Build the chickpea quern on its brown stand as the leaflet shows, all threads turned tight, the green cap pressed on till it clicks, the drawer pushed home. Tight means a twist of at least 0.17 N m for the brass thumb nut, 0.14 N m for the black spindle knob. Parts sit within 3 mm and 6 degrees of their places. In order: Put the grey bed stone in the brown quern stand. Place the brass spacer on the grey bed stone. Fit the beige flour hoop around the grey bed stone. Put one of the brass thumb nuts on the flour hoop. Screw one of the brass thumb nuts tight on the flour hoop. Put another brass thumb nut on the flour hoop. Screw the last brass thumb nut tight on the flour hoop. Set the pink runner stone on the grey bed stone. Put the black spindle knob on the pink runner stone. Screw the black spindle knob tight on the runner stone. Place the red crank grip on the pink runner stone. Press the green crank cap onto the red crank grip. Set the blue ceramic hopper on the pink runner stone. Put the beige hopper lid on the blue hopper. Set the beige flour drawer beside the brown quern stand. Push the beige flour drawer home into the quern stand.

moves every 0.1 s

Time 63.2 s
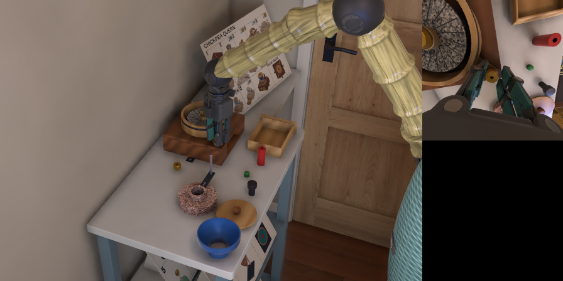C537 R507765608501600501566500425029e585634552

R500500499500456499500
R501500501500445500500
R501499501500444500500
R499499499500444500500
R499500499500443500500e520501553
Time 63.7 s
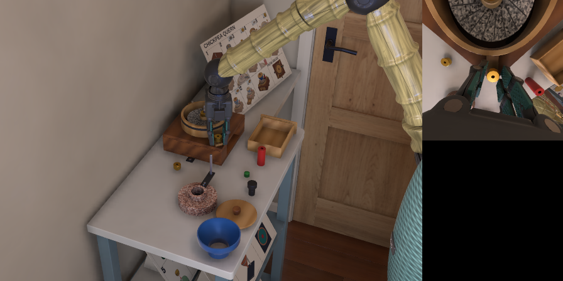C537 R507765608500600501600500506029e595631574

R500500501499443500500
R501500501499444500500
R500500500500444500500
R500500499500444500500
R500499499500444499500e515518549
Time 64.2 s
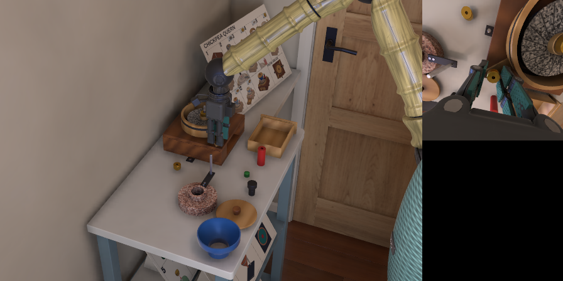C537 R507765608499600500532500595029e604635601

R500500500500444500500
R500500500500444500500
R500500499500444500500
R500500499500444499500e508527542
R500501500500444499500
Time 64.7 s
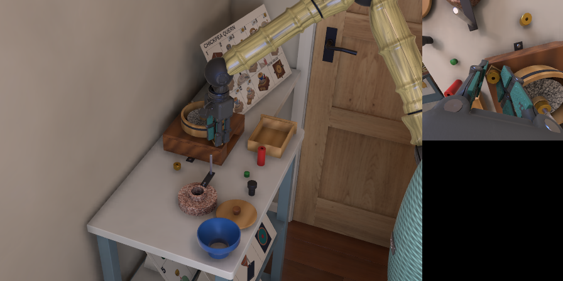C537 R507765608500600499433500574029e610648625

R500501500499444500500
R500500499499443500500
R500499499500443500500e504528529
R500500499500444500500
R500501499500445500500
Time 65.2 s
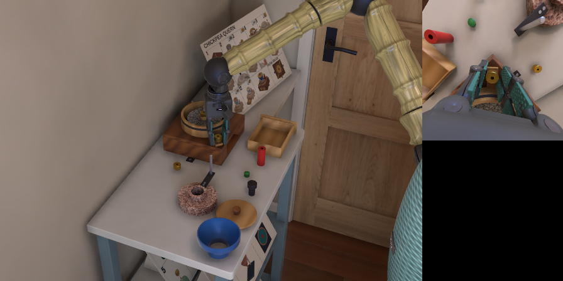C537 R507765608500600499403500478029e613662642

R500500499500446499500e501523519
R500499499500446499500
R500500499500447500470
R500500499500462500500
R501500499500484500500
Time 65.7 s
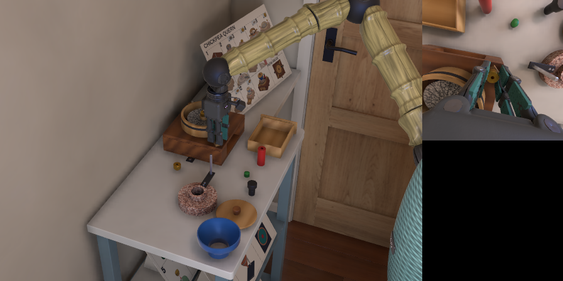C537 R507765608501600500452501412021e613672649

hold
hold
hold
R501500499500523500500e500495497
R501500499500545500500
R501500498500554500500
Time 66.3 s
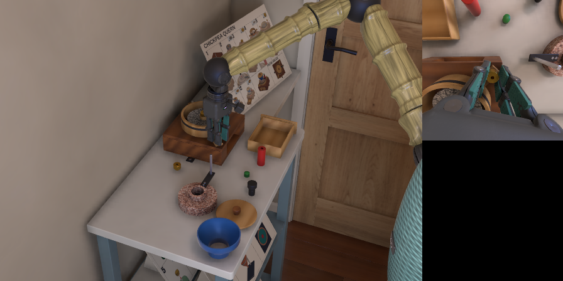C537 R507765608501600500427500431021e613670648

R500500498500555500500e499479483
R500500498500556500500
R501500498500557500500
R501500498500557501500e498475476
R500500498500558501500
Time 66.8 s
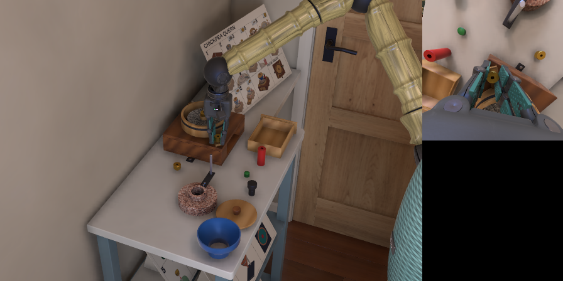C537 R507765608500600499402501517021e613657637

R500500498500558500500
R500500498500558500500e494473466
R500500498501557500500
R500500498501557500500
R500500498501558500500e489475457
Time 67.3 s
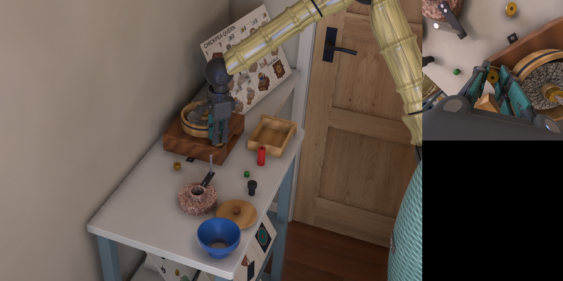C537 R507765608499600499478501597021e609643618

R500500498501558500500
R500500498500558500500
R500500498501558500500
R500500498501558500500
R500500498501558500500e483489449
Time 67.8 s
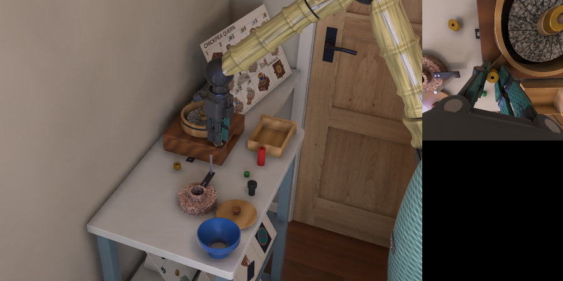C537 R507765608499600500567501574021e601633593

R500500498501557500500
R500500499501557500500
R500500498501558500500
R500500498501558499500
R500500498500558499500e479505451
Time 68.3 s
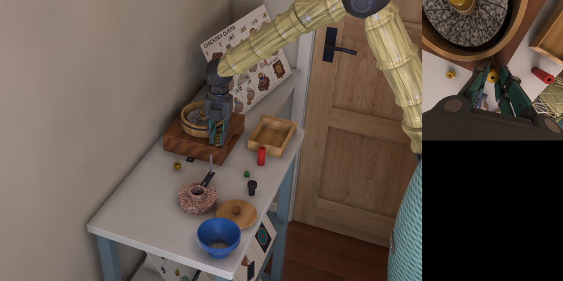C537 R507765608500600501594500466021e591631567

R500500498500556500510
R500500498501538500508
R500500498501516499500
hold
R500500502500499500500
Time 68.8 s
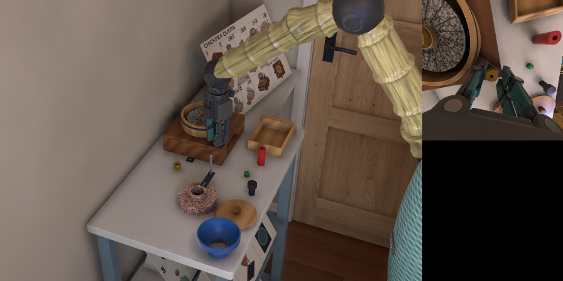C537 R507765608501600501562500421029e585634553

R500500501500481500500
R500499499500458500500
R501499500500446500500e520492546
R501499501500444500500
R500500500500444500500
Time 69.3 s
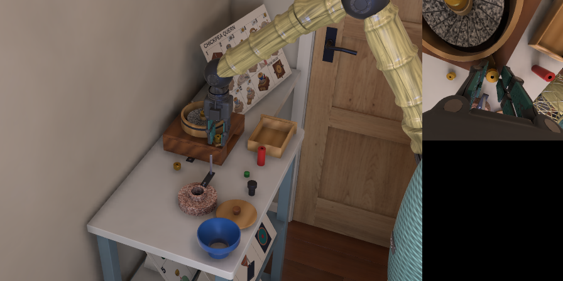C537 R507765608500600501599500483029e593631570

R499500499500443500500e519502550
R500499500500443500500
R501500501500444500500
R500500500500444500500e517512551
R499500499500444499500
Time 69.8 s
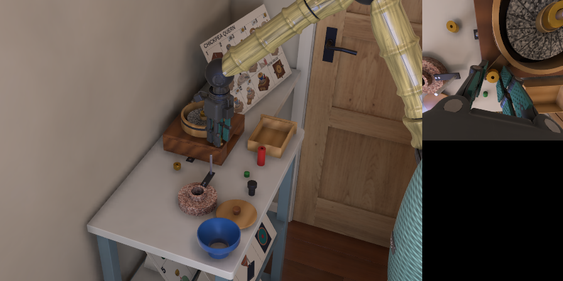C537 R507765608499600501562500578029e603634597

R500500500500444499500
R500500500499444500500e514521548
R500500499499444500500
R501500500500444500500e511525544
R500500499500444500500
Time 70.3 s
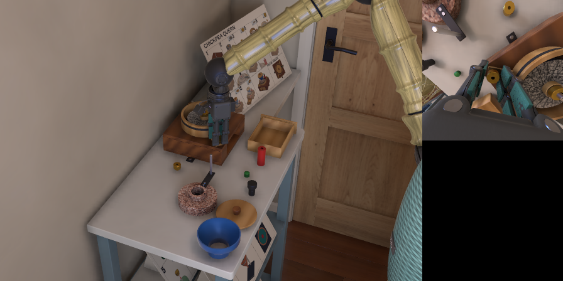C537 R507765608499600499462500592029e610645622

R500500499500444500500
R500500499500443499500e506528534
R500500499500443499500
R500500500500444500500
R500500500500444500500e503527526
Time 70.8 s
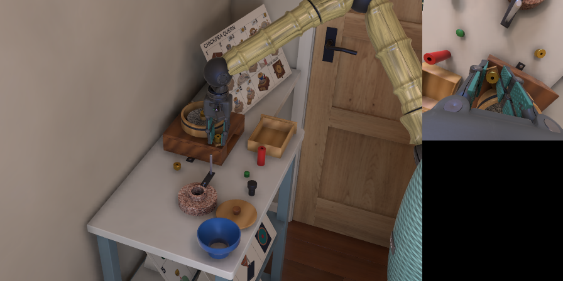C537 R507765608500600499401500511029e613660639

R500500499500444500500
R500501499500445499500
R500500499500446499500
R500499499500447500470e501522516
R501499499499461500500
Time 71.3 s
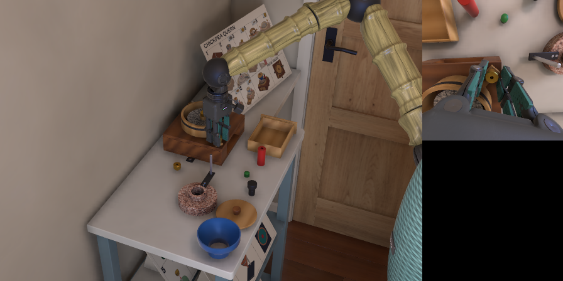C537 R506765608501600500439501421026e613672649

R501501500499482500500
hold
hold
hold
R500501499500523500500
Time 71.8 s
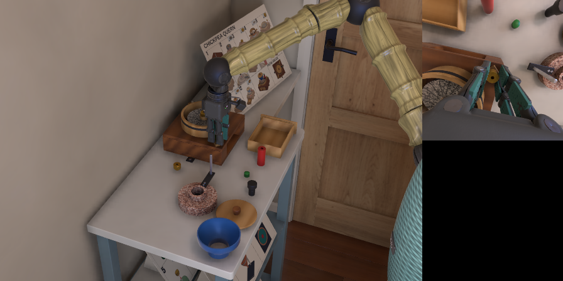C537 R507765608501600499453500412021e614674651

R500501499500546500500
R500501499500554500500e499480485
R500501499500554500500
R500501499500556500500e498478481
R500501499500557500500
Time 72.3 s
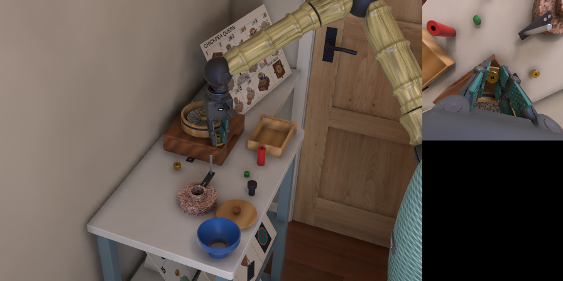C537 R507765608500600499403500476021e613664643

R500501498501557500500e496475476
R500501498501557500500
R500501499500557500500
R500501499500557500500
R500501499500557500500e492473463
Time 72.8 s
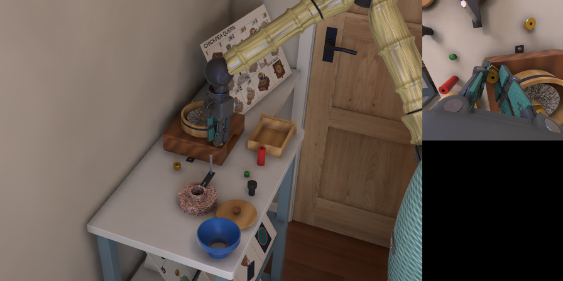C537 R507765608499600499440500580021e611649628

R500501498500557500500
R500501498500557500500e489476458
R500501498500557500500
R500501498500556500500
R500501498501556499500e484483451
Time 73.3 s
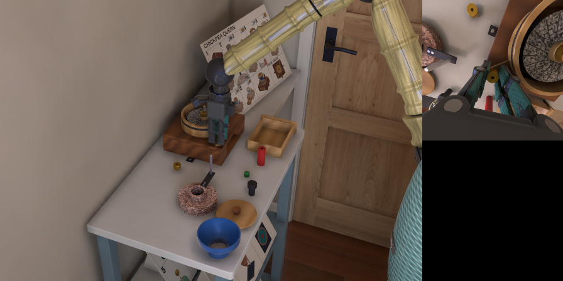C537 R507765608498600500541501591021e605637605

R500501498501557499500
R500501498500557500500
R500501498500557500500
R500501498501557499500e480495448
R500501498501557499500
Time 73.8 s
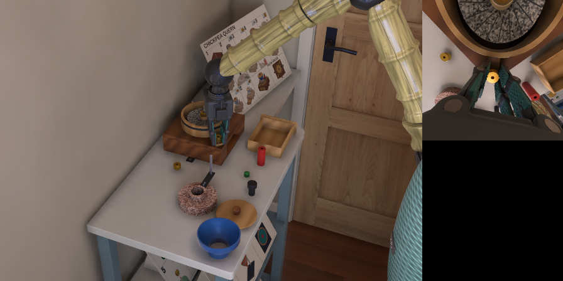C537 R507765608499600500598501518021e596631579

R500501498500556500500
R500501498500556500500
R500501498501555499510
R500500498501538499508
hold
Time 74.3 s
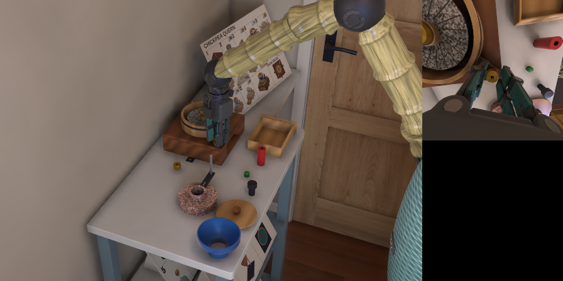C537 R506765608501600501564500423029e586634555

R501500501500503500500e500500500
R501500501500499500500e501499504
R500500499500481500500e507496516
R500500499500458500500
R501500501500446500500
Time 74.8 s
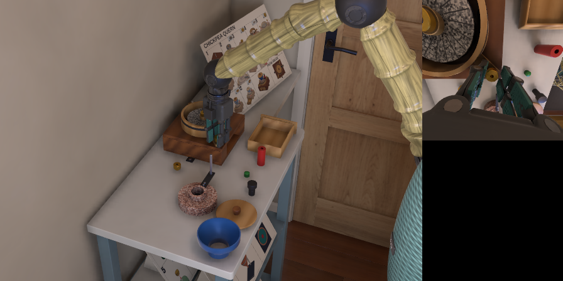C537 R507766607500600501583500444029e589632562

R500499501500443500500e520496549
R499499499500443500500
R499499499500444500500
R500500500500444500500
R501500500500444500500e518509552
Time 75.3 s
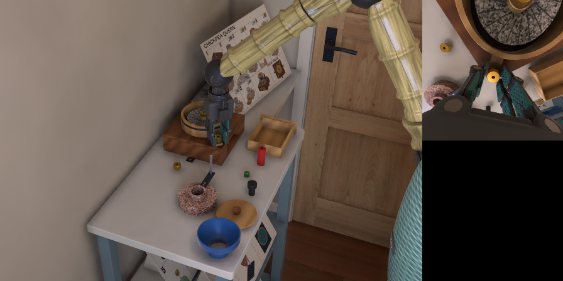C537 R507765608499600501589500545029e599632587

R500500500500444499500
R500500500500444499500
R500500499500444500500
R500500499499444500500e515522550
R500500500499443500500
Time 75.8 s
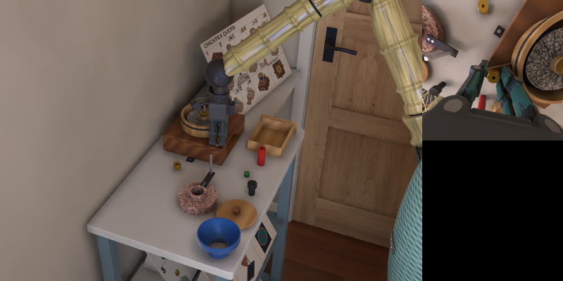C537 R507765607499600500504500600029e607641613

R500501501500443500500
R500500499500444500500e508527539
R500499498500444499500
R500500500500444499500
R500501500500444500500e505528531
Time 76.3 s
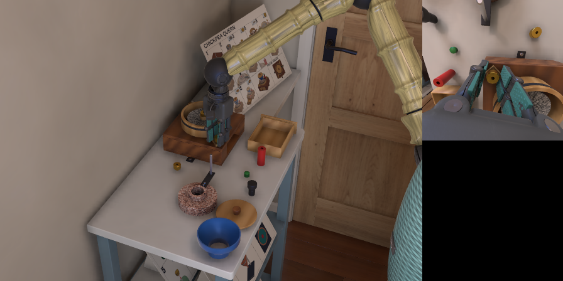C537 R507765608500600499414501551029e612655634

R500500499500443500500
R501500499500443500500
R500500499500445500500e502525522
R500500499500446499500
R500500500499446499500
